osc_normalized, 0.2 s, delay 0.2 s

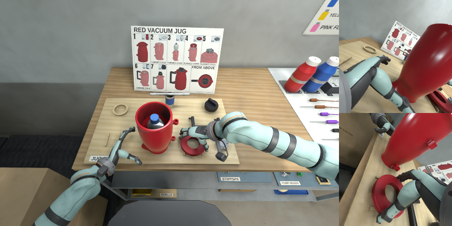R 377 -90 883, 1 3 -100, 50 86 4, 81, tips 13 -17 100, 18 92 103, 4 91 105. L 358 110 907, 29 -93 -24, -95 -30 0, 81, tips 13 31 89, 18 -110 90, 3 -110 91. Base. Head 0 48. Camera 107 0 1419, 61 0 -79, 0 -100 0

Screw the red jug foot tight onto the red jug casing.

[0.000, 0.000, 0.000, 0.000, 0.000, 0.000, -0.95, 0.001, 0.122, 0.036, 0.000, -0.077, 0.023, 0.000, -0.007, 0.006, 0.000, 0.000, 0.000, 0.000, 0.000, 0.000, -1.00, 0.000, 0.000, 0.000, 0.000, 0.000, 0.000, 0.000, 0.000, 0.000, 0.000, 0.000, 0.000, 0.000, 0.000]
